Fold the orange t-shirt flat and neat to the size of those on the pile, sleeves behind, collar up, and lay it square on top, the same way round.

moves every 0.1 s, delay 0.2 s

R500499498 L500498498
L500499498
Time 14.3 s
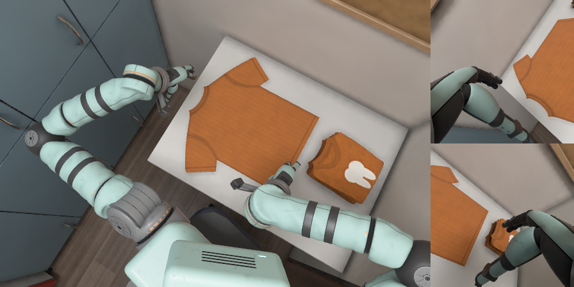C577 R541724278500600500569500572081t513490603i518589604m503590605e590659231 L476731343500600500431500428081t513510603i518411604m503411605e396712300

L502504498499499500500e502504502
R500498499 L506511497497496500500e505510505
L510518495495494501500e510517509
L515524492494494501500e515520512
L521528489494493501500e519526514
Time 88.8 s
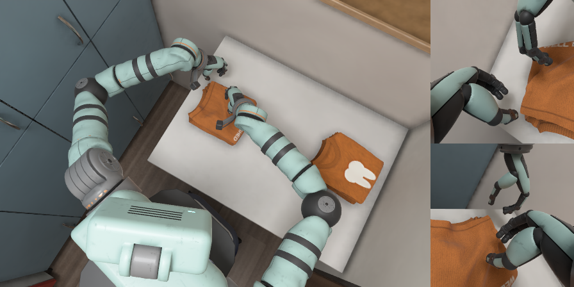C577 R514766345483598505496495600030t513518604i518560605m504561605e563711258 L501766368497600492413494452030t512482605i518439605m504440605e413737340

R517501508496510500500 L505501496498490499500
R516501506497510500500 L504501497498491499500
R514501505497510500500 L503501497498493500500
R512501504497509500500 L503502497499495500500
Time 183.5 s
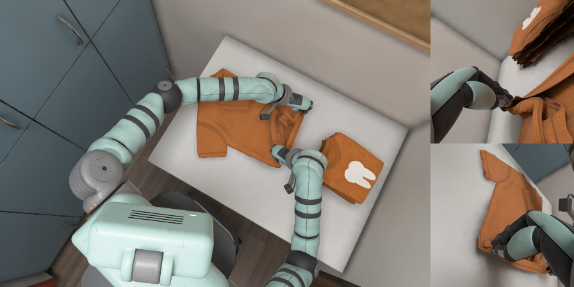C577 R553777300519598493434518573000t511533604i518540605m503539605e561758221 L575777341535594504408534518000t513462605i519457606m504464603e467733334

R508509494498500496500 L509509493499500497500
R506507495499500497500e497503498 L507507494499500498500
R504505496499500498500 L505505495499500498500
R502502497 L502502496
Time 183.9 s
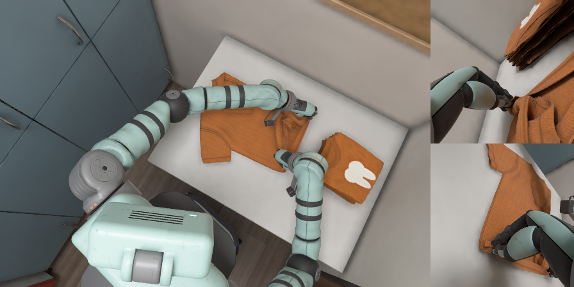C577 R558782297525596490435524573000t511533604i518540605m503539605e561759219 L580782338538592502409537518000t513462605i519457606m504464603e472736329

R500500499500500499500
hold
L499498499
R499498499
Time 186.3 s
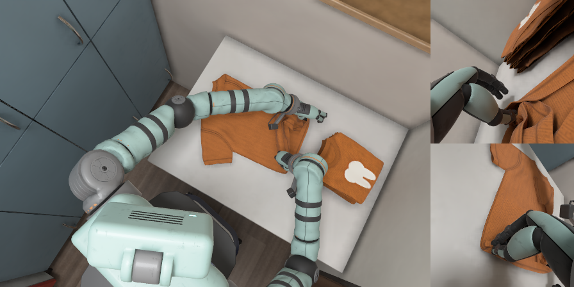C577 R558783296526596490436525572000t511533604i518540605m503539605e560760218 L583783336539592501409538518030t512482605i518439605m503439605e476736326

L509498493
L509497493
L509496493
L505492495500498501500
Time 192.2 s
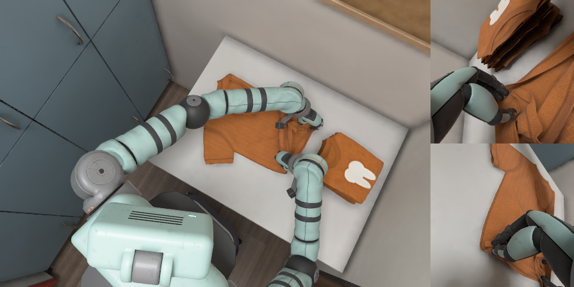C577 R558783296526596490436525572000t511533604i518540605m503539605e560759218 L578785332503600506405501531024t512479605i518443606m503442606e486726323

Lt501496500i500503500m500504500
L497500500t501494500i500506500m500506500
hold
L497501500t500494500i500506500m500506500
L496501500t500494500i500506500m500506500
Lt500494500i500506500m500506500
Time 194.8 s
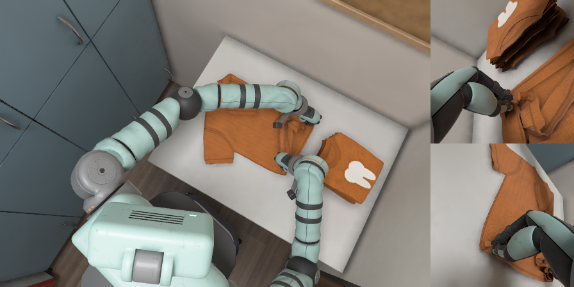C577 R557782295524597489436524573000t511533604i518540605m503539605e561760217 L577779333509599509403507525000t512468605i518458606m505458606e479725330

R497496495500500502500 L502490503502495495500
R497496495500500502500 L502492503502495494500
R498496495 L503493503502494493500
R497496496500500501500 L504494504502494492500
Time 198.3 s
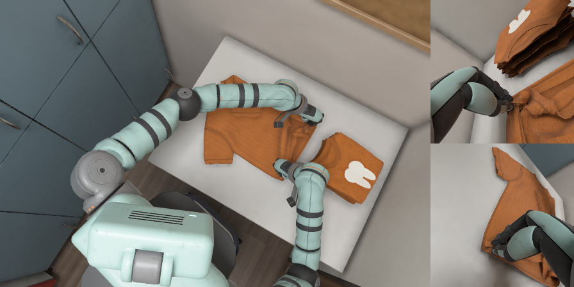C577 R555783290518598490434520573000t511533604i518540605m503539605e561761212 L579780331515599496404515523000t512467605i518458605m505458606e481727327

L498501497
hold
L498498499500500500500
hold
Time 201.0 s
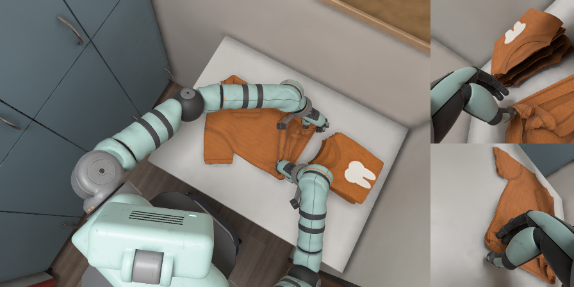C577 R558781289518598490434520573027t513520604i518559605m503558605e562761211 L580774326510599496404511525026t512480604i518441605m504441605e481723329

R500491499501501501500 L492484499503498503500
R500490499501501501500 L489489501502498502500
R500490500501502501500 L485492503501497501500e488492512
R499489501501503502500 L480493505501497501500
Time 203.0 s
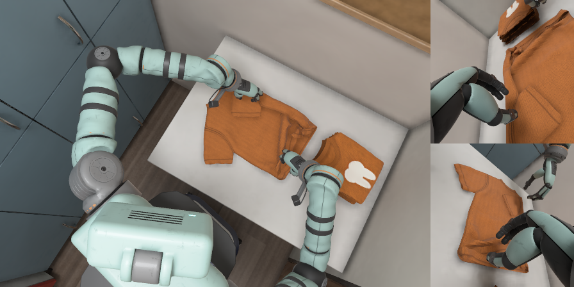C577 R556764294505600499450504586027t513520604i518559605m503558605e565758214 L523765349504600506400503507028t512481604i518441605m504440605e426709350

R495496505502503502500 L478506508
R495497505502502502500 L480506507500499501500
R497497505501502501500 L482506506500498500500
R497498504501503500500 L484505506
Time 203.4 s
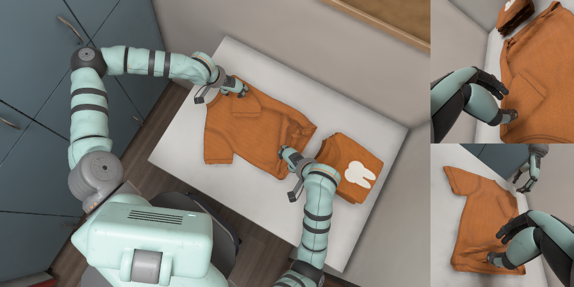C577 R554763297503600501454500589027t513520604i518559605m503558605e563758216 L514768353504600506400503506028t512481604i518441605m504440605e418709349

R497498503 L486504505500499500500
R497498503501502501500 L487504504
R498498502 L490503503
hold
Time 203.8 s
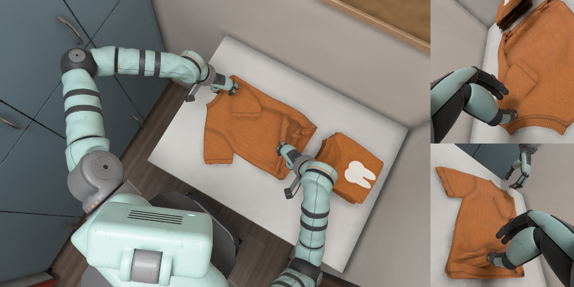C577 R553763299502600502457499590027t513520604i518559605m503558605e562759217 L507771356504600506400504504028t512481604i518441605m504440605e412708348

R500498499501500500500
hold
hold
hold
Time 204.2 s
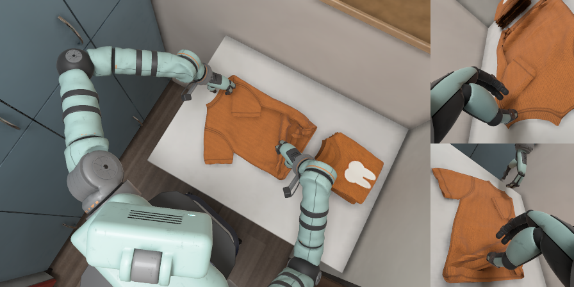C577 R553763300502600503457498590027t513520604i518559605m503558605e562759217 L506772357504600506400503504028t512481604i518441605m504440605e411708348

hold
L501499498
hold
R500499499
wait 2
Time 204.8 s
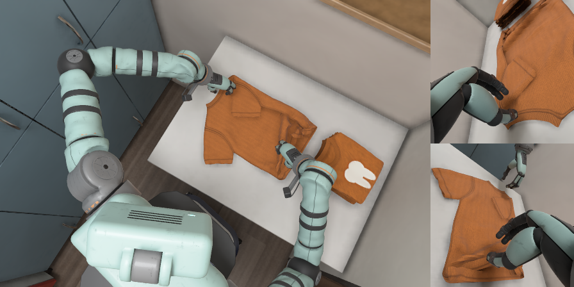C577 R553763300502600503457498590027t513520604i518559605m503558605e562759217 L506772357504600506400503504028t512481604i518441605m504440605e411708348

L501501497499500501500
L503504496498500501500
L504507495498501501500
L503509495497502502500
L503511496497502502500
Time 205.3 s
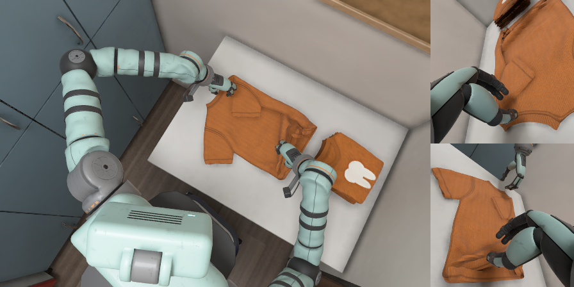C577 R553763300502600503457498590027t513520604i518559605m503558605e562759217 L507774355502600504400502504028t512481604i518441605m504440605e413710348

L502512497498502502500
L501513497499501501500
L501512498
L500510498
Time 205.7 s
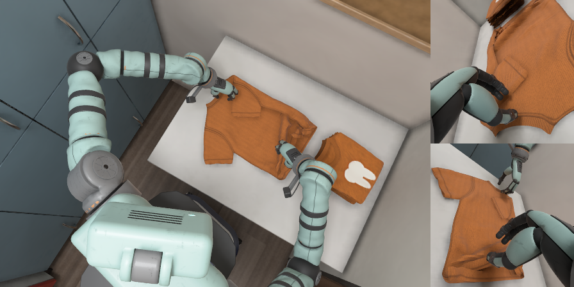C577 R553763300502600503457498590027t513520604i518559605m503558605e562759217 L508780354500600500400500507028t512481604i518441605m504440605e416713348

L500508499
L500504499
hold
hold
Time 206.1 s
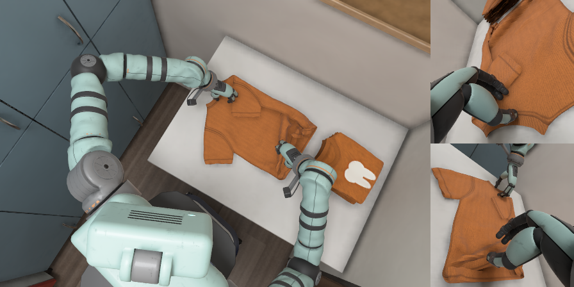C577 R553763300502600503457498590027t513520604i518559605m503558605e562759217 L508784354500600500400500507028t512481604i518441605m504440605e417716348

hold
L500499499
L500501499
L500503499
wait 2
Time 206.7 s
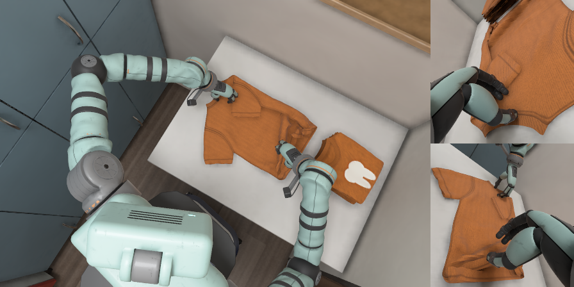C577 R553763300502600503457498590027t513520604i518559605m503558605e562759217 L508785354500600500400500507027t512481604i518441605m504441605e417716348

Li500498501
L498501499
L496501500m500499501
L494501502
L492501503i500499500
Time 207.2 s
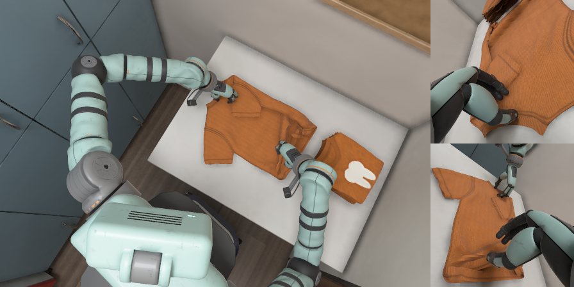C577 R553763300502600503457498590027t513520604i518559605m503558605e562759217 L508785354501600500400500507028t512481604i518441605m504440605e416716347

L490501503
L489501503
L488501504
L488501504i500501500
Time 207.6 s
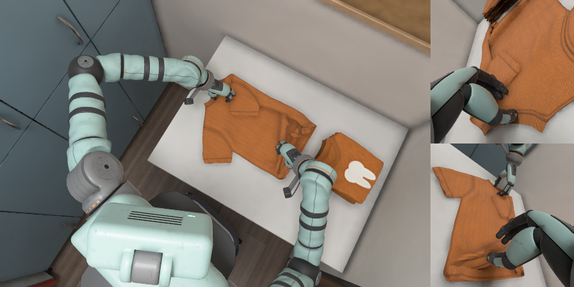C577 R553763300502600503457498590027t513520604i518559605m503558605e562759217 L505785356501600500400501507029t512481604i518439606m504440605e414715347

L488501504
L489501504
L489501504m499501500
L490501504
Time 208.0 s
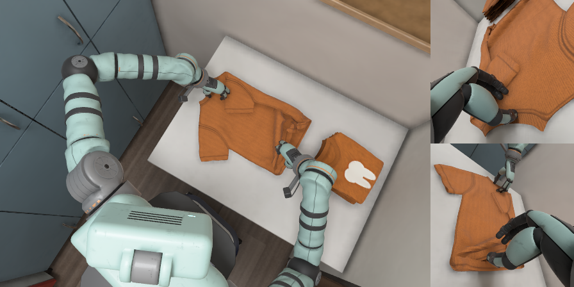C577 R553763300502600503457498590027t513520604i518559605m503558605e562759217 L500785358501600500400501507029t512481604i518440606m504440605e410714346

L491501503i500501499
L492501502
L494501501i500501500
hold
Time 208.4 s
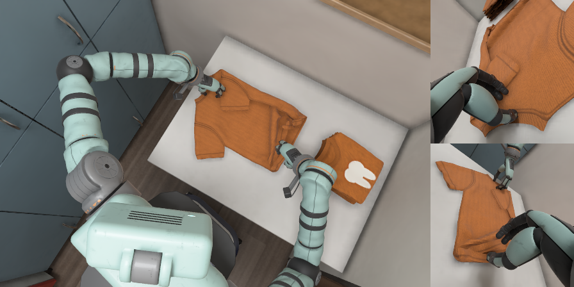C577 R553763300502600503457498590027t513520604i518559605m503558605e562759217 L497785360501600500400501507028t512481604i518440605m503440605e408713346

Lm501500500
hold
hold
R496499503500502500500t500494500i500506500m501507500
R492499507500504500500t500488500i500512500m501513500e492502509
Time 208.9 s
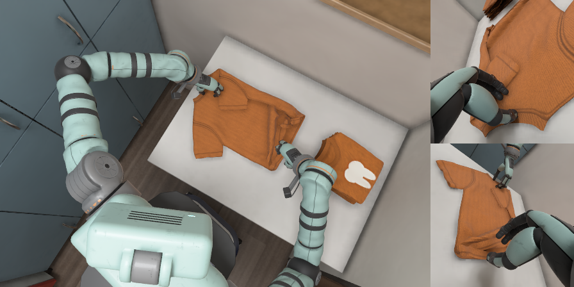C577 R553763300502600503457498590027t513520604i518559605m503558605e562759217 L496785360501600500400501507028t512481604i518440605m504441605e408713346

R490499510500505500500t500483500i500517500m500517500e490502511
R489500512499507500500t500481500i500518500m500518500e490501511
R487502514500508501500t500483500i500515500m500518500e490501512
R486503515500508501500t500485499i500511500m500514500e495499510 Lm500500501
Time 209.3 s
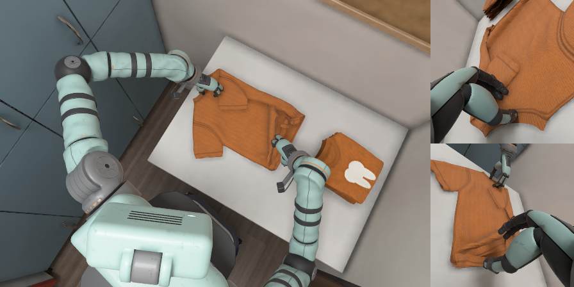C577 R549763304502600502465499594059t513504604i518576605m503575605e558759222 L496785360501600500400501507028t512481604i518440605m504441605e408713346

R485505516500509500500i500507499e500495509
R486506516500510500500i500505499e501494509
R486508516500510501500e501494509
R487510516500511501500e501494510 Lm499499500
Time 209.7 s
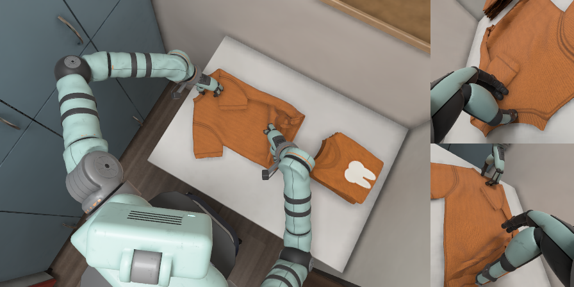C577 R542766312501600501478499598081t513490603i518588605m503589605e557758226 L496785360501600500400501507028t512481604i518441605m504441605e408713346

R488510515500511501500e501493510
R489510513500510500500e501493510
R491511512500510500500e501493509
R492512511500510501500e501494509
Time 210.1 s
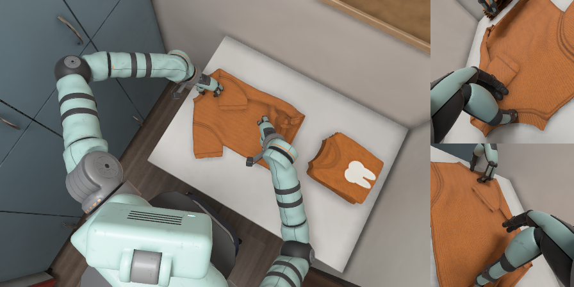C577 R537771319501600500495500600081t513489603i518589604m503589605e558755230 L496785360501600500400501507028t512481604i518441605m503441605e408713346

R493513510500510501500e501494508 Lm500499501
R495514509501509500500e501494507
R496514507501508500500e501494506
R497513505500508500500e498498505
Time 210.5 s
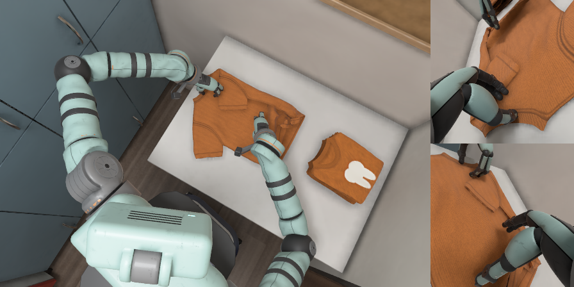C577 R534778324500600500510500599081t513489603i518589604m503589605e558752234 L496785360501600500400501507028t512481604i518441605m503441605e408713346

R498511503500506500500 Lm501499500
R499509502500504500500
R504506498500503500500
R509503494
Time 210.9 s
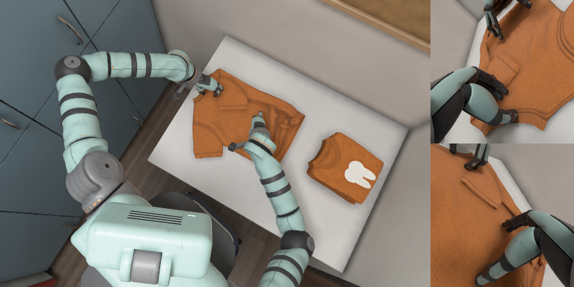C577 R533784326500600500520500598081t513489603i518589604m503589605e556752236 L496785360501600500400501507028t512481604i518441605m504440605e408713346

R512500492501501500500
R513499492501502500500
R513499492500503500500e501504492 Lm499499501
R514499492500503500500e500505492 Li499500500
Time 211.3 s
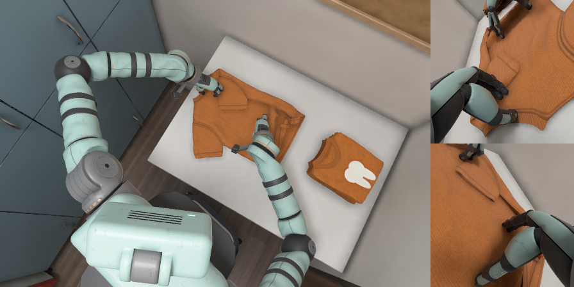C577 R538785324500600500522500597081t513489603i518589604m503589605e558754232 L496785360501600500400501507028t512481604i518441605m504440605e408713346

R514499492500503500500
R513499492500503500500
R513498492500503500500
R513499492500503500500
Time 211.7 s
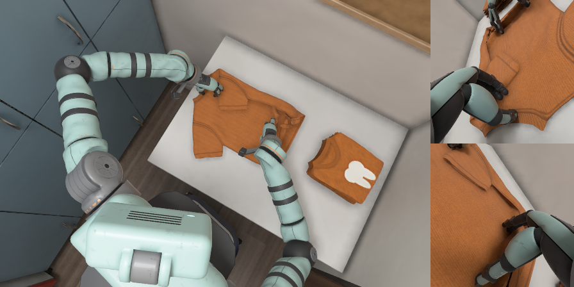C577 R544785320500600500527500596081t513489603i518589604m504590605e559755228 L496785360501600500400501507028t512481604i517440605m503440605e408713346

R513499492500503500500 Li501500500
R513499492500503500500
R514499492500503500500
R513499492500503500500 Lm500499500
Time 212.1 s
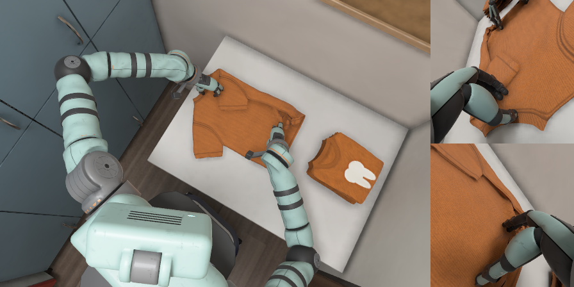C577 R549785317500600500531500595081t513489603i518589604m504590605e562756224 L496785360501600500400501507028t512481604i518440605m503440605e408713346

R513499492499503500500
R512499492499503500500m499500501 Li500501500
R511500493500503500500
R511500493500503500500m499499501 L499501499m501500501
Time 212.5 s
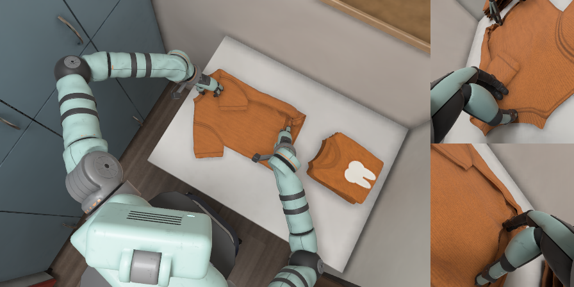C577 R555785314500600500535500594081t513489603i518590604m504590605e564756221 L496785360501600500400501507028t512481604i518440605m503440605e408713346

R511499493500503500500
R511500493500503500500m498498500
R512500493500503500500
R512499493499503500500m499498500
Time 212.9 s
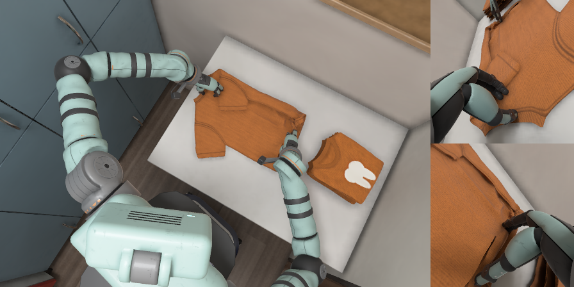C577 R560785311500600501539499592081t513489603i518590604m504590605e565756218 L496785360501600500400501507028t512481604i518441605m504441605e408713346

R511499493499502500500m500499500 Lm500499500
R510499494500502500500m501500500
R510498494500503500500 Lm499499500
R511498493500503500500m501501500 Lm499499501
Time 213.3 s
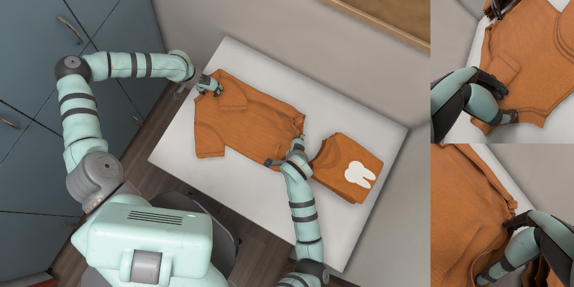C577 R565785309500600500543500590081t513489603i518590604m503589605e567756215 L496785360501600500400501507028t512481604i518441605m504441605e408713346

R511499493500503500500
R510498494
R506490496500501499500
R502482498e506493502
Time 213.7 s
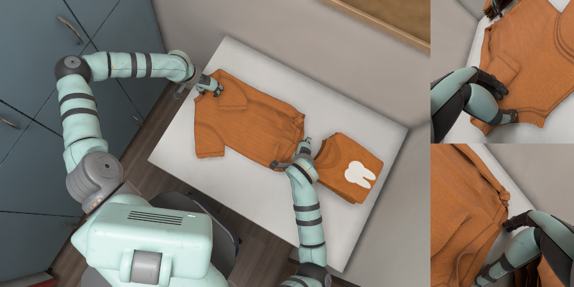C577 R570785306500600500546500589081t513489603i518590604m504590605e568756213 L496785360501600500400501507028t512481604i518441605m503441605e408713346

R499476499500500500500e507491505
R498473500500499500500
R494473504500497500500 Li500499500
R490476508500496500500
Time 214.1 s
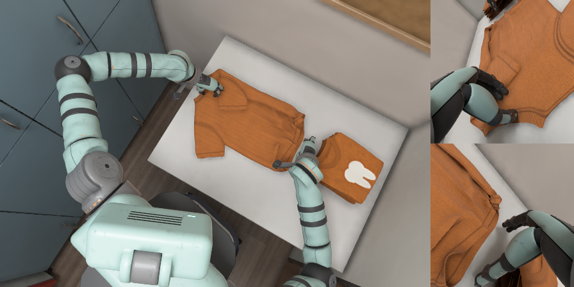C577 R570775306500600500546500589081t513489603i518590604m504590605e570753214 L496785360501600500400501507028t512481604i518441605m503441605e408713346

R488481509500496500500
R488486508500497500500
R492492504
hold
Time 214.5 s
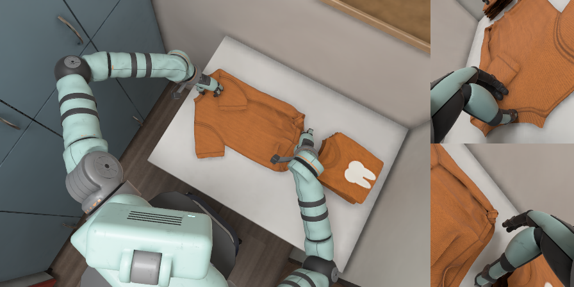C577 R565767310500600500541500591081t513489603i518590604m504590605e571750220 L496785360501600500400501507028t512481604i518440605m503440605e408713346

hold
hold
hold
R496499505 Lm500499500
R492499510501500500500
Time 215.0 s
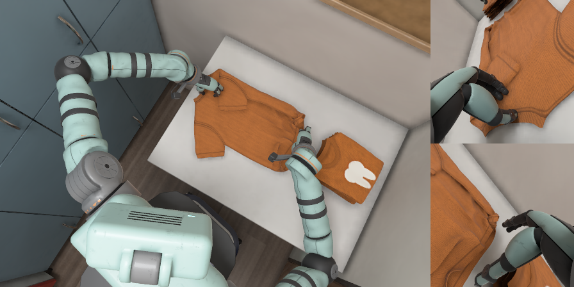C577 R564767310500600500541500591081t513489603i518590604m504590605e571749221 L496785360501600500400501507028t512481604i518440605m503440605e408713346

R490499514
R487499516501501500500 Li500500501
R486500518501502499500
R486501519
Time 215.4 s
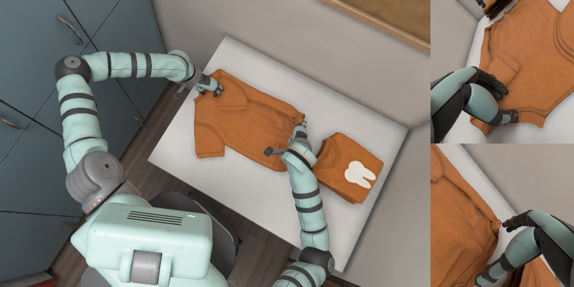C577 R560767316500600501541499591081t513489603i518590604m504590605e568749227 L496785360501600500400500507028t512481604i518440605m503440605e408713346

R487502520502501499500 Lm501499501
R487503520
R489507520501501500500
R490513521
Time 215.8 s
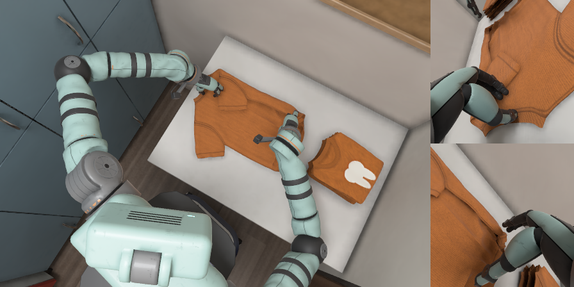C577 R554768326502600502543497590081t513489603i518590604m504590605e563748235 L496785360501600500400501507028t512481604i518441606m504440605e408713346

R492518518501500500500e498491513 Lm500499500
R494522513e502491509 Li500499499
R499521507e499497503 Lm499499500
R502517501e498502499
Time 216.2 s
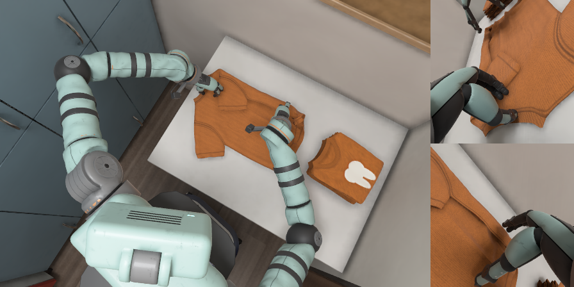C577 R551777334502600502544497590081t513489603i518590604m504590605e560745241 L496785360501600500400501507028t512481604i518441606m504440605e408713346

R504514496 Lm499500501
R507511495
R509505494
R511501492e502505493 Li500500501
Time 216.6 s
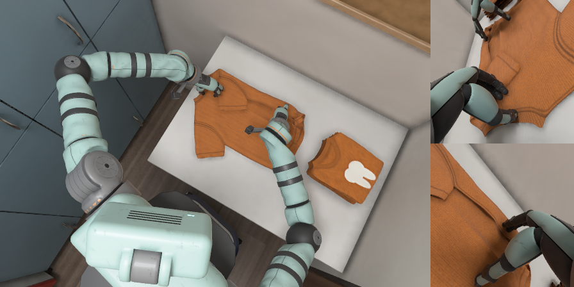C577 R552784334502600503544497590081t513489603i518590604m504590605e560746239 L496785360501600500400501507028t512481604i518440605m503440605e408713346

R512499492
R512498493
R511499493
R511499492
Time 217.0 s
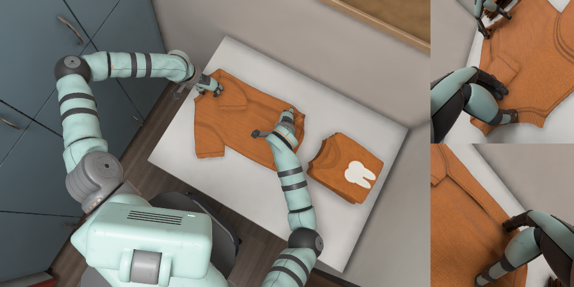C577 R557784331502600503543497590081t513489603i518590604m504590605e562747236 L496785360501600500400501507028t512481604i518440606m503440605e408713346

R512498492 Lm500499500
R512498493
R512499493
R511499492m499500500
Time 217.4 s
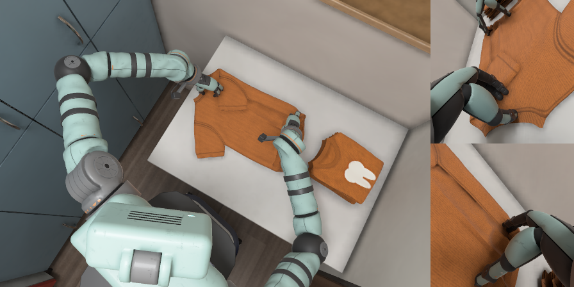C577 R562784328502600503543496590081t513489603i518590604m504590605e565748232 L496785360501600500400501507028t512481604i518441606m503440605e408713346

R512499492
R512499493
R511499493 Lm501500501
R512499492
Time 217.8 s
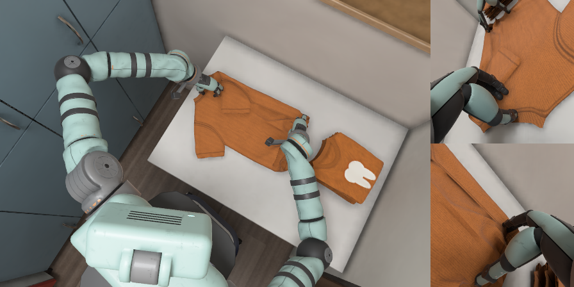C577 R567784325502600503543497590081t513489603i518590604m504590605e568748229 L496785360501600500400501507028t512481604i518440606m503440605e408713346

R512499492
R512499492
R512499493m499499500 Li500499499
R512499493
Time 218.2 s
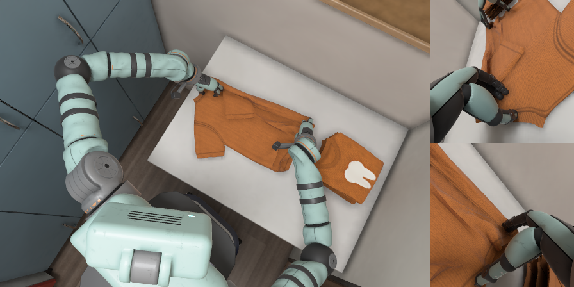C577 R573784322502600503543496590081t513489603i518590604m504590605e570747226 L496785360501600500400501507028t512481604i518440606m504440606e408713346

R512499492 Lm499500500
R510498493
R506492495 Lm499499500
R502485498 Li500500501
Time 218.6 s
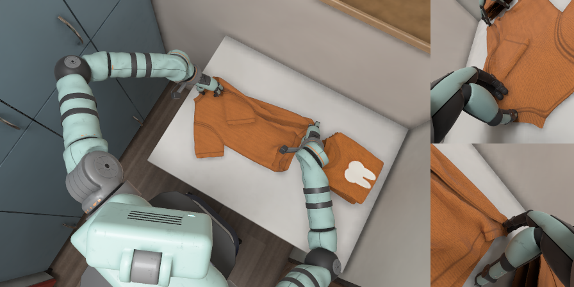C577 R578784319502600503543497590081t513489603i518590604m503589605e572747222 L496785360501600500400501507028t512481604i518440605m504441605e408713346

R499481499m501500500
R498479498
R498480496e507492501
R496483495499499500500
